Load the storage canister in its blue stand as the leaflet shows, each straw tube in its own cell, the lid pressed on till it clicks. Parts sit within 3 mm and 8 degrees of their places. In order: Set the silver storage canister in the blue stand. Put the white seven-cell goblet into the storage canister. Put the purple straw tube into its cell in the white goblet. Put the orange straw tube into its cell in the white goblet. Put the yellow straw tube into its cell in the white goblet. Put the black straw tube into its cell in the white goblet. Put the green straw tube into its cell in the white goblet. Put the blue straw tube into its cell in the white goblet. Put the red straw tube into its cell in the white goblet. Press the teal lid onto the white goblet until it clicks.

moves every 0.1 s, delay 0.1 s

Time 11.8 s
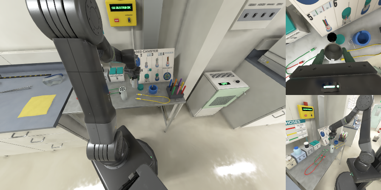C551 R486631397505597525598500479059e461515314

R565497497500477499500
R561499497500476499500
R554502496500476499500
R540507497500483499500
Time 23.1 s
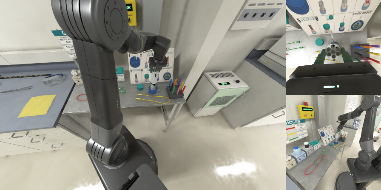C551 R522612395496594534599500511051e476513308

R500505499
R499504499
hold
hold
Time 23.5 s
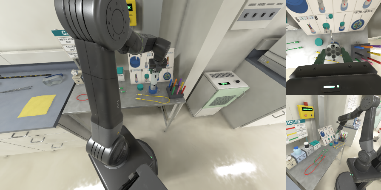C551 R522614395496594534599500511051e476514308

hold
R499511499
R499523499
R499532500
R500534500
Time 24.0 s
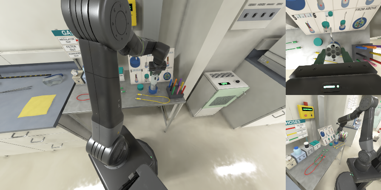C551 R522620395496594534599500511051e477515311

R499533499
R499529499
R499521499
R499514499500500500515
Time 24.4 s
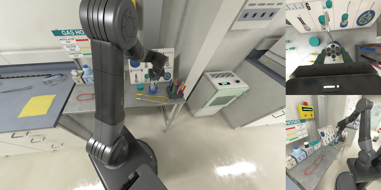C551 R522634395496594534599500511051e481518317

R499506499
R500502499
hold
hold
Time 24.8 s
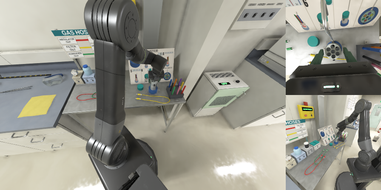C551 R522637395496594534599500511066e482520320

R499499499
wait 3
R500488499
R503478498500500499491
R514478495
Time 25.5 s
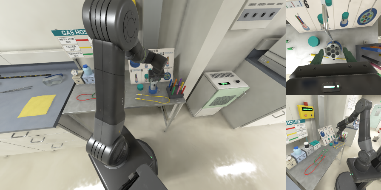C551 R522634395496594534599500511066e481519318

R527486493500500500477
R540493492
R548497493500500500477
R551499496
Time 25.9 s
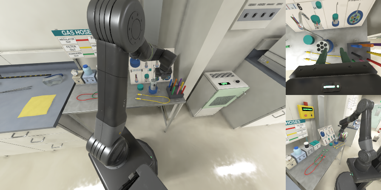C551 R535629392496594534599500512035e485519316

R551500500500500500495
R551500505
R550500508500500500496
R548499511
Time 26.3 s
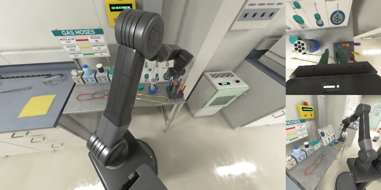C551 R558629393496594534599501512026e497525320

R545499512
R537501510
R527502507
R513501504
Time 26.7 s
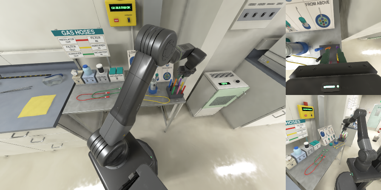C551 R575629398495594534599501512026e509535326

R504501501500501499497
R500500500500501499497
hold
hold
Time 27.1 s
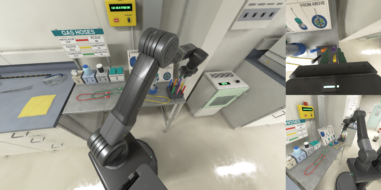C551 R578630399496594534599500511023e511537328

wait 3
R499506500
R499511501
R499511500
R499507500
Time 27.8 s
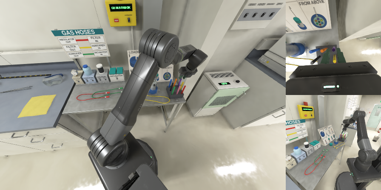C551 R578632399496594533599500511023e512538328

hold
hold
R499499499500500500477
hold
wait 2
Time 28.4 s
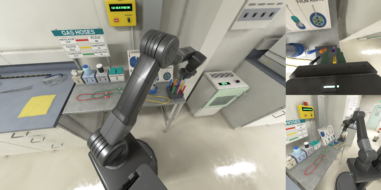C551 R578634399496594534599500511023e512539329

hold
hold
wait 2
R499487500
R499473500
